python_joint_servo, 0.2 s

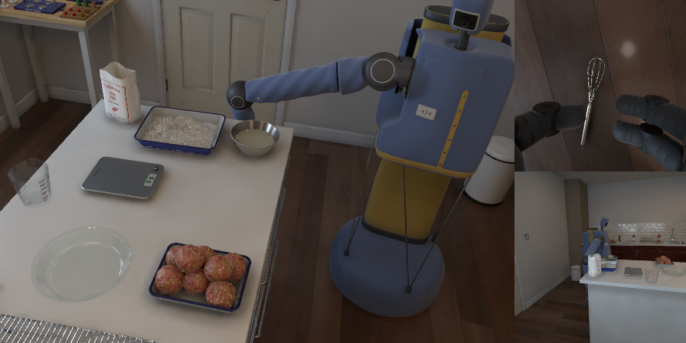R joints 28 72 -121 91 -8 -14 19, 64 -651 164, -16 2 -99, 13 99 0, 28, tips 0 -26 158, 15 25 160, -15 24 160. Torso joints 515. Base. Camera 1735 -180 1890, -75 -23 -62, -34 94 6
arm.servo_j([0.496, 1.263, -2.111, 1.587, -0.140, -0.241, 0.326])
arm.gripper.move(0.028)
arm.move_thumb(0.000, -0.026, 0.158)
arm.move_index(0.015, 0.025, 0.160)
arm.move_middle(-0.015, 0.024, 0.160)
torso.move(0.515)
base.move(0.000, 0.000, 0.000)

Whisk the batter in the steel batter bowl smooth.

arm.servo_j([0.464, 1.223, -2.096, 1.521, -0.097, -0.229, 0.354])
arm.move_thumb(0.000, -0.026, 0.159)
arm.move_index(0.015, 0.025, 0.161)
arm.move_middle(-0.015, 0.024, 0.161)
